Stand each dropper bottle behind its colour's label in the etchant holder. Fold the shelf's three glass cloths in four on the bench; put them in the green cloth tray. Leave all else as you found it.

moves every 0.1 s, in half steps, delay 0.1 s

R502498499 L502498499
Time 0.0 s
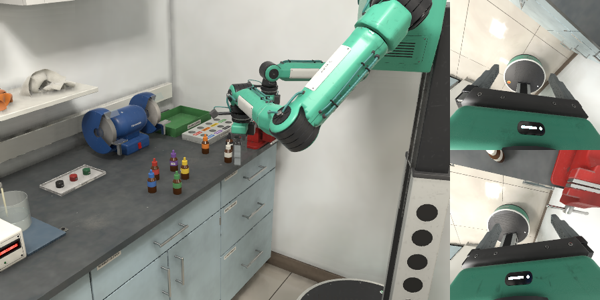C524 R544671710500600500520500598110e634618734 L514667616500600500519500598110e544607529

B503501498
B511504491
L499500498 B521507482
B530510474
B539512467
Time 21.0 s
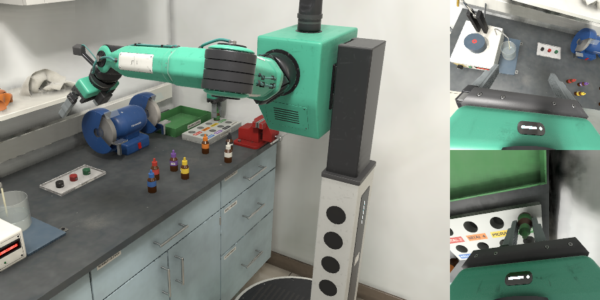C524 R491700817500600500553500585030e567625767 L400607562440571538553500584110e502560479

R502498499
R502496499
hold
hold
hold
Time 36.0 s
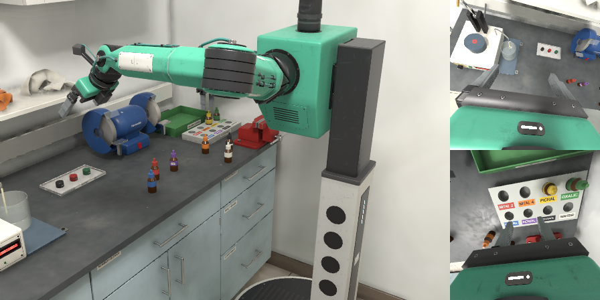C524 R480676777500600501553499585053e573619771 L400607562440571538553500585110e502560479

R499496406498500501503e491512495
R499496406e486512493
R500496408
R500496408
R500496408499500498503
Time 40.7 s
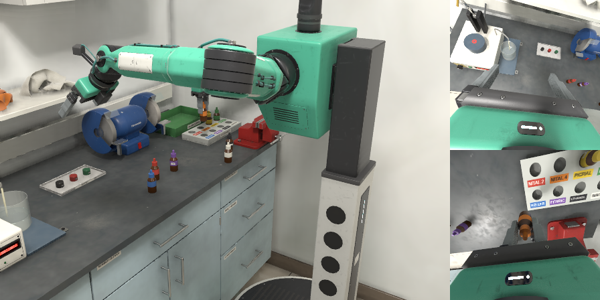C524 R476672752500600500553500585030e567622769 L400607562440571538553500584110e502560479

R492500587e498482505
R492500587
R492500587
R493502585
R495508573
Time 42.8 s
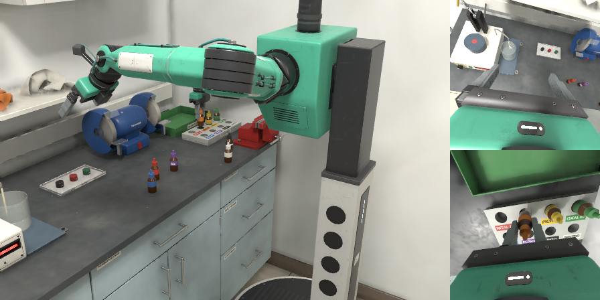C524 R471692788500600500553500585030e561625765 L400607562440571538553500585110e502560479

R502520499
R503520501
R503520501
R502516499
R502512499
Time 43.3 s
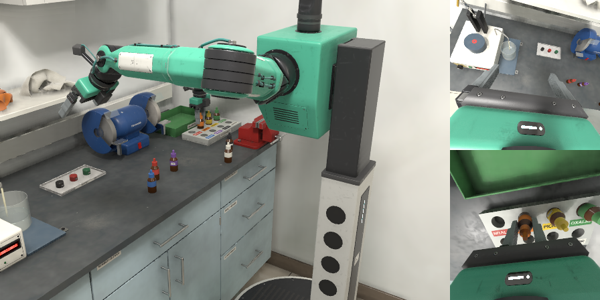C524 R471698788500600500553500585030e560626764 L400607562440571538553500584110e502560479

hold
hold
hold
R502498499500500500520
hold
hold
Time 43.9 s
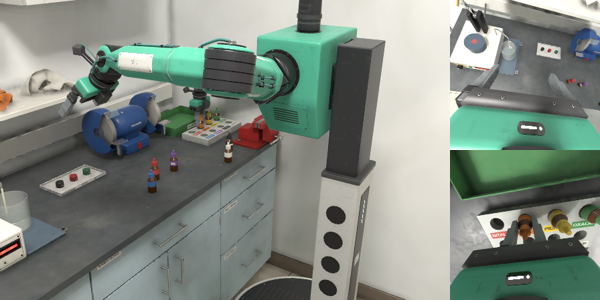C524 R471700788500600500553500585038e560627764 L400607562440571538553500585110e502560479

hold
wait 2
R504480500
R504460500
R502440499
R502430499
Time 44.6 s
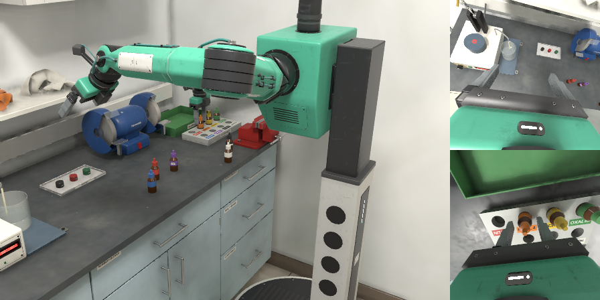C524 R471696788500600500553500585050e561625765 L400607562440571538553500584110e502560479

R503428497
R503436486500500500503
R503450460e508480510
R506468433
R505482414
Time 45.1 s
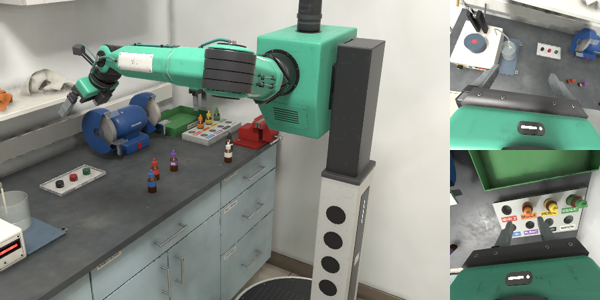C524 R471679783500600501553499585053e564619768 L400607562440571538553500584110e502560479

R504490408498500501504
R503494404
R497496405
R488494406
R483496408499500498500
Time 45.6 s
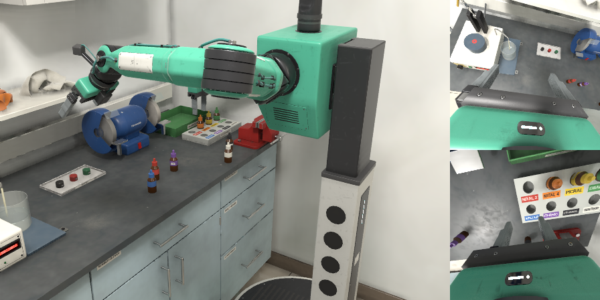C524 R471676758499600501553500585057e564622767 L400607562440571538553500585110e502560479

R477498410e455508479
R471498410e450506477
R465496411
R463498412
R463498413
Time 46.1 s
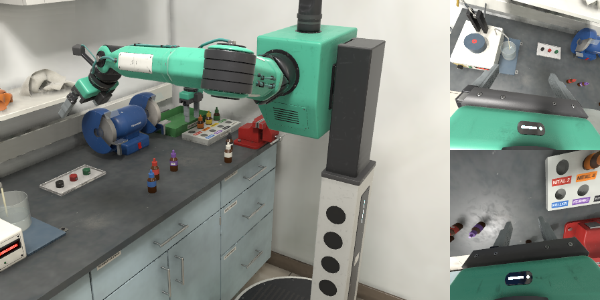C524 R464675732500600500553499585057e552625761 L400607562440571538553500585110e502560479

R463498413
R463498413
R461498412e438502453
R462498414
R463496413498500501503
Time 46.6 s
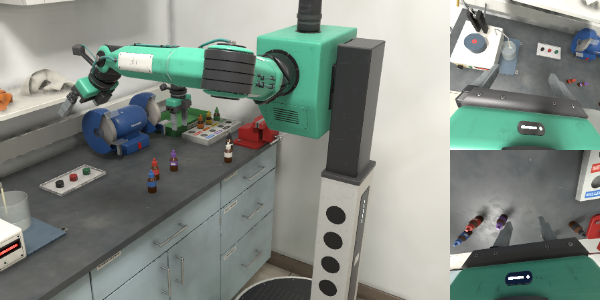C524 R452675708500600500553499585057e535628749 L400607562440571538553500585110e502560479

R463498412
R463498412
R463498413501500502500
R463498413
R463498413e448490428
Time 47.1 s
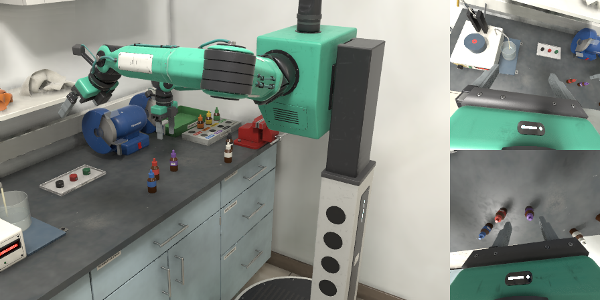C524 R441675683500600500553500585060e520629732 L400607562440571538553500585110e502560479

R466502419e453488430
R475518443
R487536468
R497538488
R501528497
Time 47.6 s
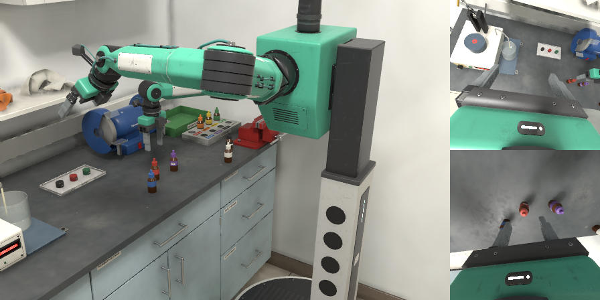C524 R433680665500600500553499585060e511629716 L400607561440571538553500585110e502560479

R504514500
hold
R503498501
hold
hold
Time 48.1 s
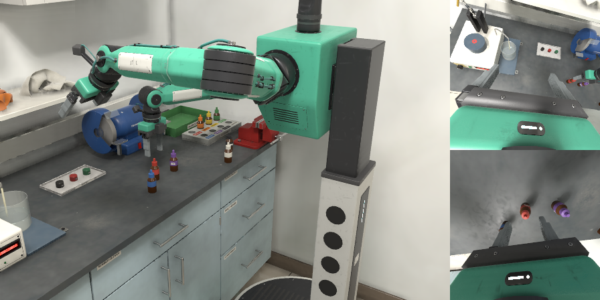C524 R433684664500600500553500585060e511630715 L400607562440571538553500585110e502560479

hold
R501510502
R501524502500500500497
R500538500
R500546500500500500496
R503552501
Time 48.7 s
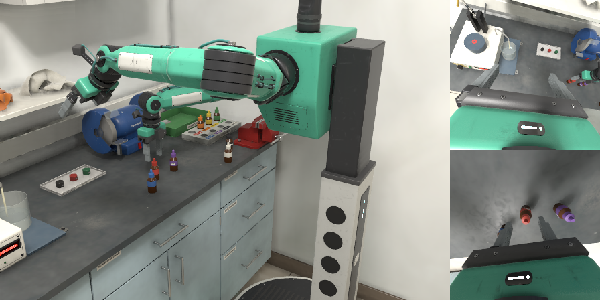C524 R432691665500600500553500585054e512632714 L400607562440571538553500585110e502560479

R502550499
R504540499
R504526500
R503512501
R503502501500500500497
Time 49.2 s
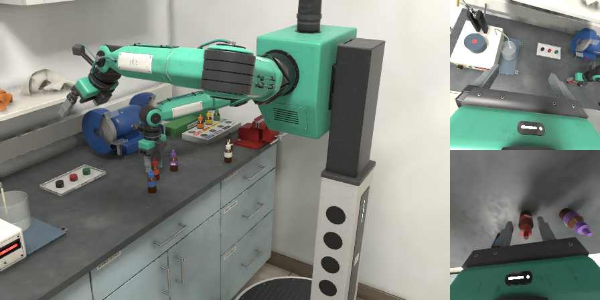C524 R432702665500600500553500585054e513637711 L400607562440571538553500584110e502560479

R503498501500500500497
hold
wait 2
R503498501500500500472
Re496492500
hold
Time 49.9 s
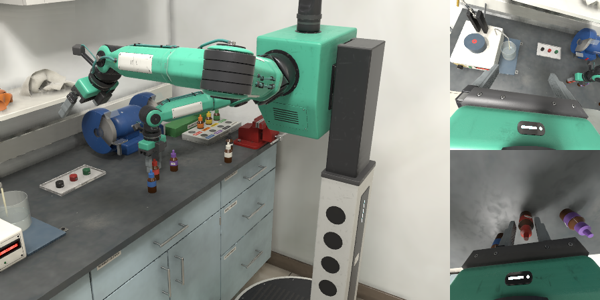C524 R432702665500600500553500585031e513638710 L400607562440571538553500584110e502560479

hold
hold
R503498501501500502490
hold
hold
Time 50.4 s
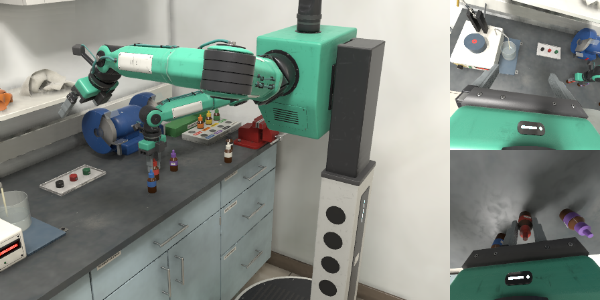C524 R432702665500600501553500585031e513637711 L400607562440571538553500584110e502560479

R502478499
R502456499
R503434501
R504418500
R504412500
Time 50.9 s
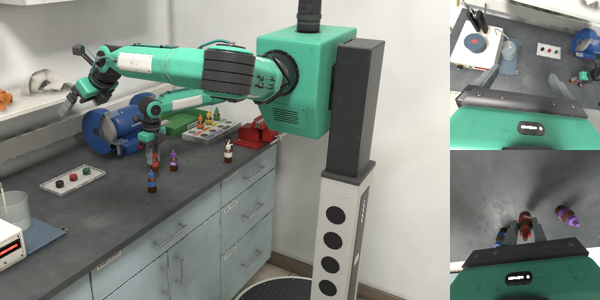C524 R432692665499600501553500585031e512634713 L400607562440571538553500584110e502560479

R503416503e487462511
R508428514e493464520
R516442528
R526464554
R534484575
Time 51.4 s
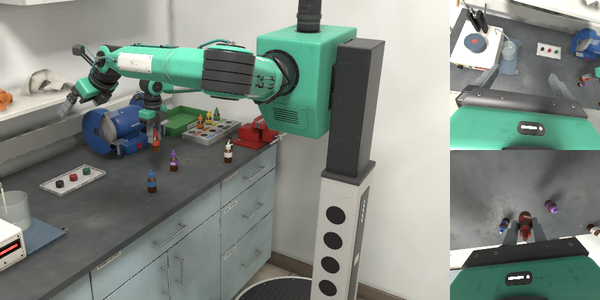C524 R434672669499600501553500585031e511626720 L400607562440571538554500584110e502560479

R540494583
R540498585
R541500587
R541498587e550496560
R541498587e548492556
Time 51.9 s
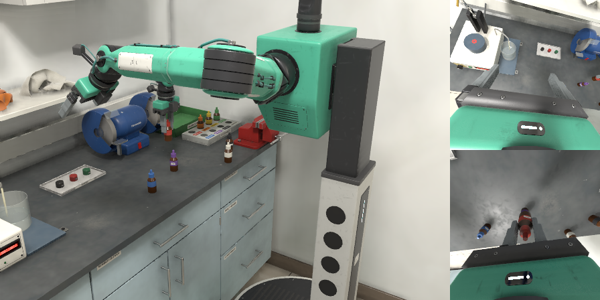C524 R444671693500600500553500585031e523627737 L400607562440571538554500584110e502560479

R539498588e550494551
R539498588e552494548
R541498587
R540498585
R538498586
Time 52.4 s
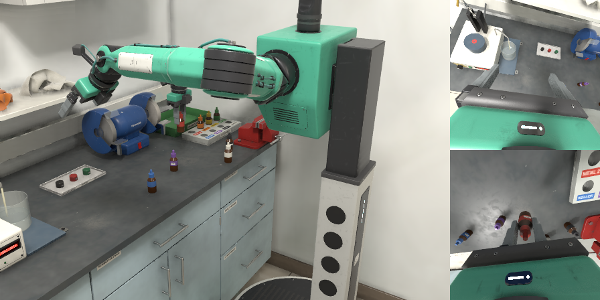C524 R455671717500600500553500585031e539625753 L400607562440571538554500584110e502560479

R535498587
R531500589
R525500589
R518500588e528482521
R511500586
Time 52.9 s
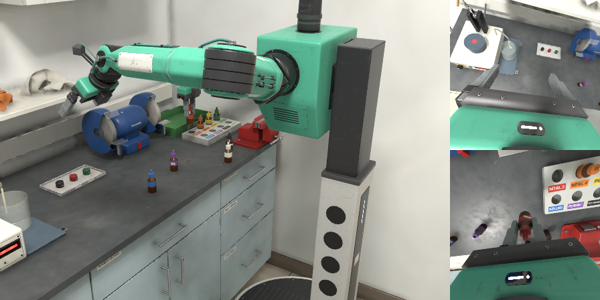C524 R462672742500600500553500585031e552623762 L400607562440571538553500584110e502560479

R504500587
R501500588
R498502587
R498510576
R499520563
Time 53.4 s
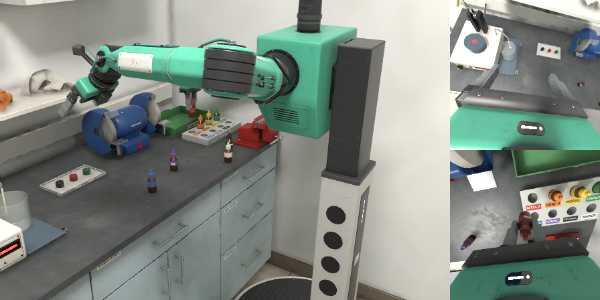C524 R462673766500600500553500585031e556620765 L400607562440571538553500585110e502560479

R500534539
R500544517
R501552504
R502552499
R502544499e492514490
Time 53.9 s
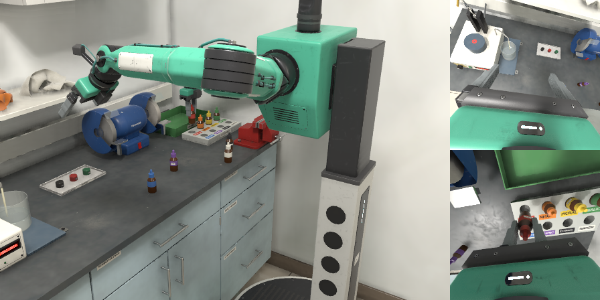C524 R462684773500600500553500585031e555623763 L400607562440571538553500585110e502560479

R503528501e493506494
R504512499e492504497
R504502499
hold
hold
R500502500
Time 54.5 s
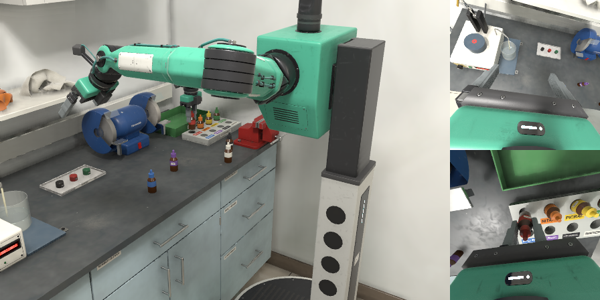C524 R462690773500600500553500585031e554625762 L400607562440571538553500584110e502560479

R501506502
R501512502
R503518501
R502520499
R502520499
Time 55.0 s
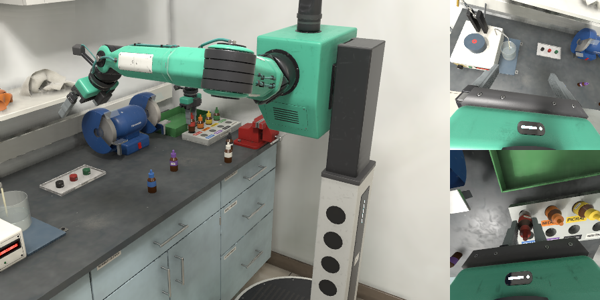C524 R461693773500600500553500585031e554626761 L400607562440571538553500585110e502560479

R503520501
R503520501
R503516501
R504512499
hold
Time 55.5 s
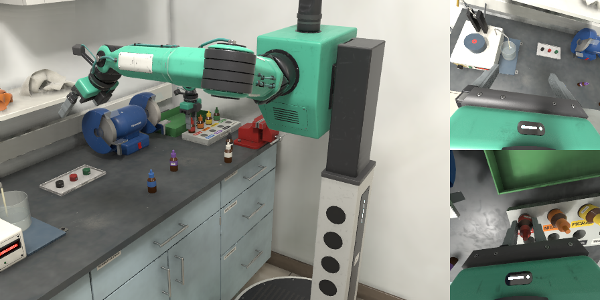C524 R461699773500600500553500585031e553629760 L400607562440571538553500584110e502560479

hold
R503498501500500500519
hold
hold
hold
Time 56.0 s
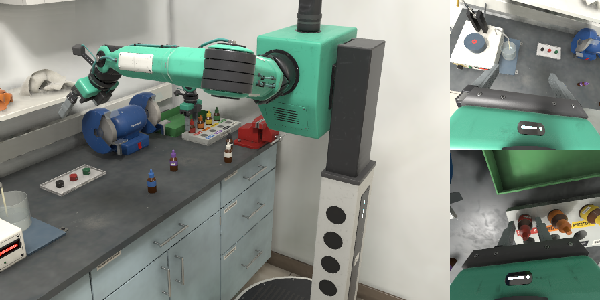C524 R461700773500600501553499585050e553629760 L400607562440571538553500585110e502560479

hold
hold
R502480499
R502460499
R503442501
R503432501
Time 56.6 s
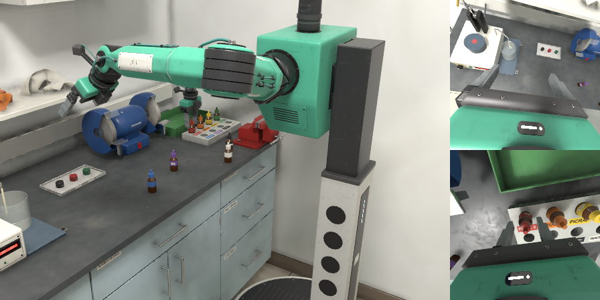C524 R461694773500600501553500585050e553628760 L400607562440571538553500584110e502560479

R504426500e504466516
R507430497500500500503
R518442486
R533460470497500499504
R552478453
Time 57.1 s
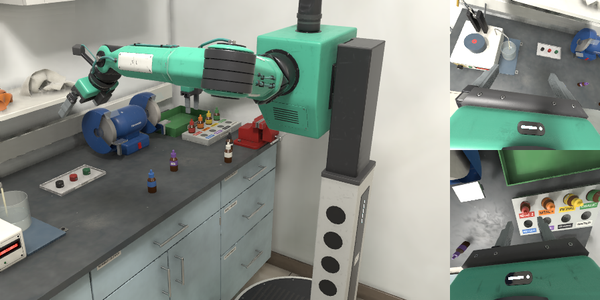C524 R464677771500600501553500585056e556620765 L400607562440571538553500584110e502560479

R561492443500500500500
R554498451
R538500466
R521502483
R507500495498500501503
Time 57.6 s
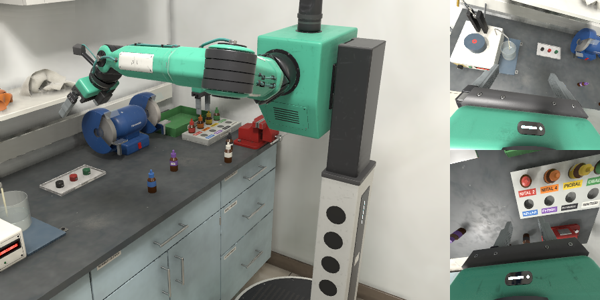C524 R476675759500600501553500585056e569622769 L400607562440571538553500584110e502560479

hold
hold
hold
hold
B500504500
B500517500
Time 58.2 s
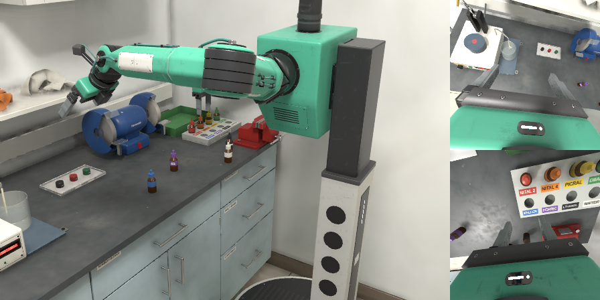C524 R476675759499600500553500585059e570622769 L400607562440571538553500585110e502560479

B500532500
B500543500
B500546500
B500541499
R507500506500500500500 B500529499
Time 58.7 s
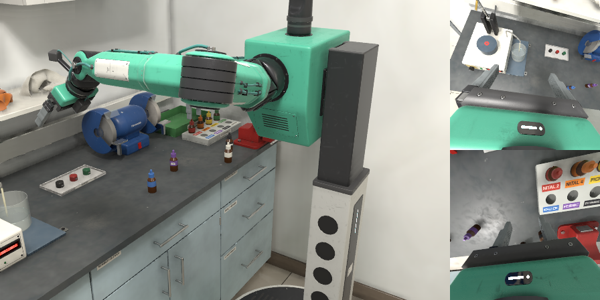C524 R465675741500600500553500585059e560622754 L389608544441571538553499585110e493560464

B500512500
hold
hold
R501498497
hold
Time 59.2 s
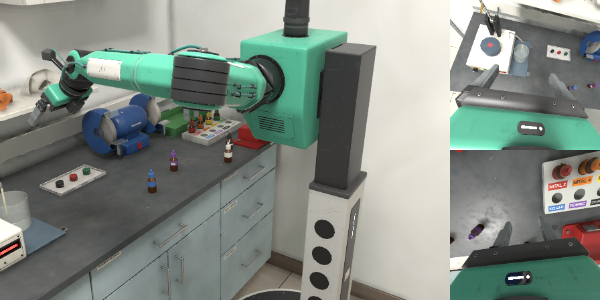C524 R464676739500600500553501584059e557622748 L388606542440571538554500584110e489560458

hold
hold
hold
hold
hold
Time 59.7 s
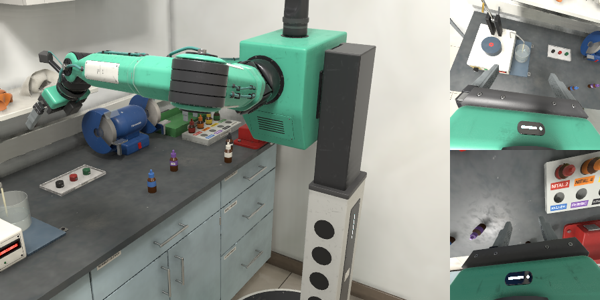C524 R463675737500600500553500585059e556622748 L387607541440571538554500584110e489560458

R520498486
R539498469
R560498455
R573500445
R576500442
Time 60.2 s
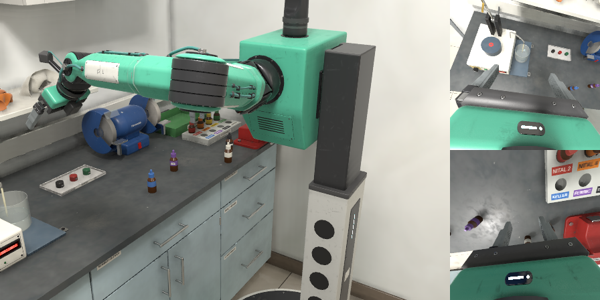C524 R473675730499600500553500585059e563623749 L387607541441571538554500584110e489560458

R576500442
R578500441e550494506
R578498441
R576500442
R571504446
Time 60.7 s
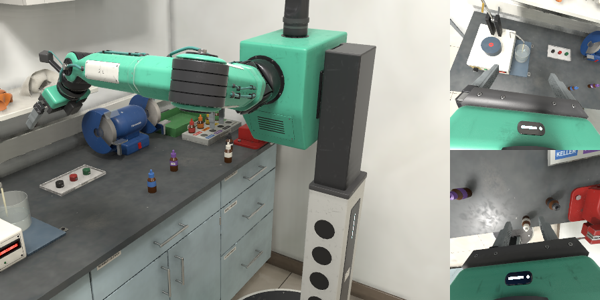C524 R494675714499600501553500585059e578622751 L387607541441571538554500584110e489560458

R551522460
R528538478
R513538490
R506530498
R502514499
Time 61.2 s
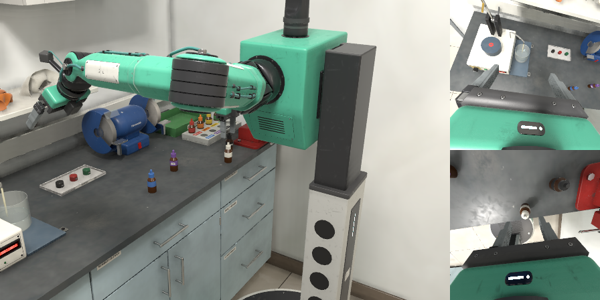C524 R503683706500600500553500585059e586625750 L387607541441571538554500584110e489560458

hold
R503498501
hold
R503502501
R502512499
R504522499
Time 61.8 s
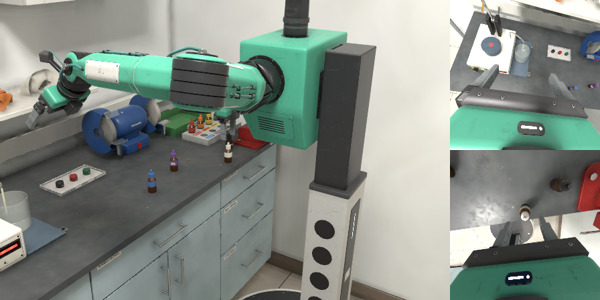C524 R503685706500600500553500585059e586625750 L387607541440571538554500584110e489560458

R504536499
R504548500500500500495
R504554500
R502552499
R501542497
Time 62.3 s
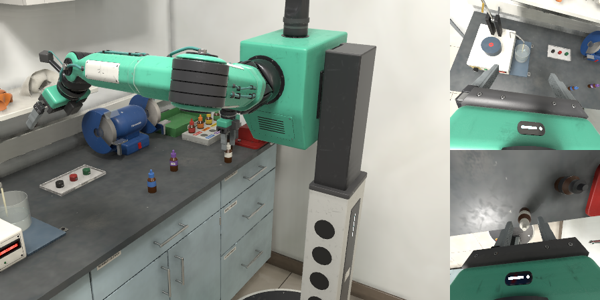C524 R504697706500600500553500585054e586630748 L387607541441571538554500584110e489560458

R502528499e497506497
R504512500
R503502501500500500497
hold
hold
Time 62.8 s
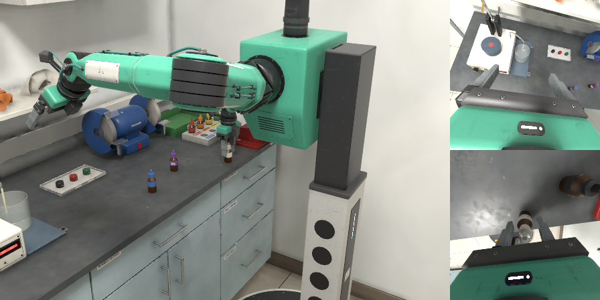C524 R504702706500600500553500585051e586632747 L387607541441571538554500584110e489560458

hold
hold
R503498501500500500472
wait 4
R502498499500500500490
hold
hold
R502478499
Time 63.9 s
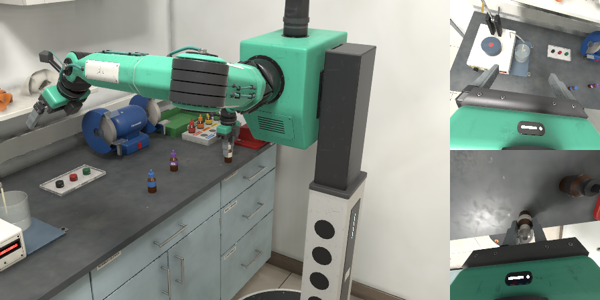C524 R504702706501600500553500585031e586632747 L387607541441571538554500584110e489560458

R503456501
R503434501
R502420499
R502414499
R501416504500500500500
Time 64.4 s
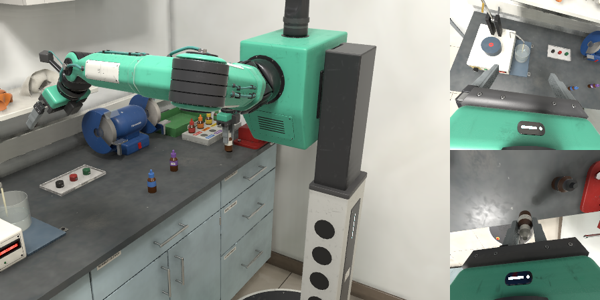C524 R504686706500600500553500585031e586627749 L387607541440571538554500584110e489560458

R502430516
R504446531
R502468555
R502486577e529468508
R504496585e528470506
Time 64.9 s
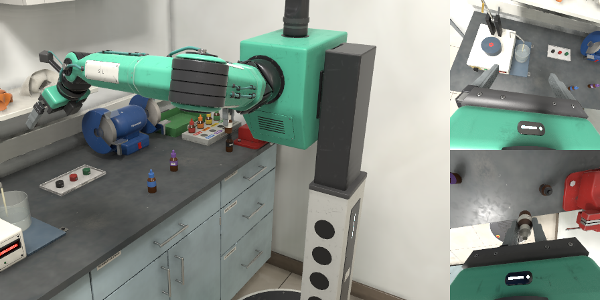C524 R504672716500600500553500585031e589619752 L387607541441571538554500584110e489560458

R505500588
R503500589
R503500589
R503500589
R503500589
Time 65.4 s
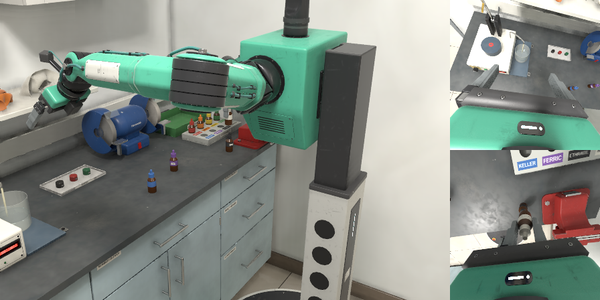C524 R504672740500600499553500585031e596613753 L387607541440571538554500584110e489560458

R505500588
R505500588
R503500589
R502498587
R502498587
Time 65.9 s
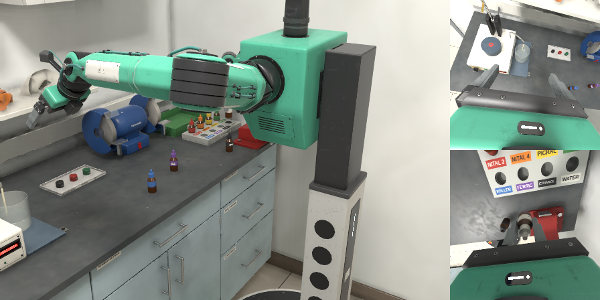C524 R505673766500600499553501585031e597611753 L387607541440571538554500584110e489560458

R503498589e480496504
R503500589e474498504
R502500587e469502504
R502500587e465502503
R502500587
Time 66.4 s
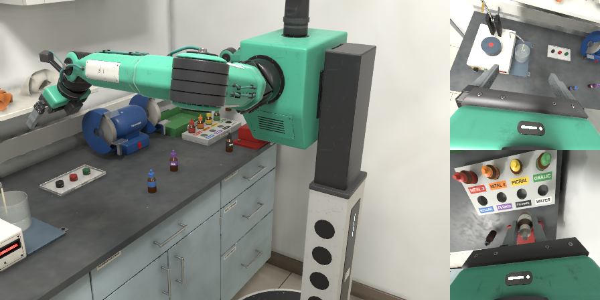C524 R505673791500600499553501585031e591611754 L387607541440571538554500584110e489560458

R502506577
R502516564
R501530540
R500544515
R501554502
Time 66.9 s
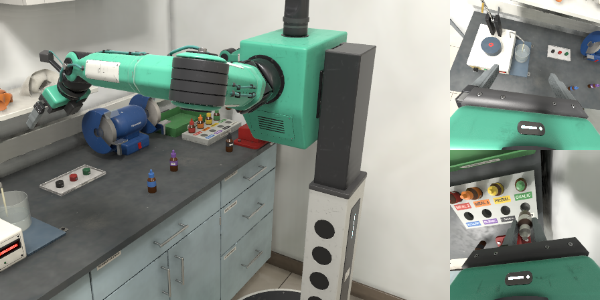C524 R505678808500600499553500585031e581613754 L387607541440571538554500584110e489560458

R502554499
R502542499
R501528497
R501512497
hold
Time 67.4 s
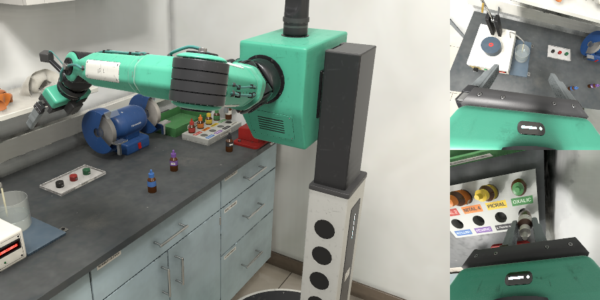C524 R505690808500600500553500585031e578618752 L387607541440571538554500584110e489560458

hold
hold
R502498499
hold
hold
R501498497
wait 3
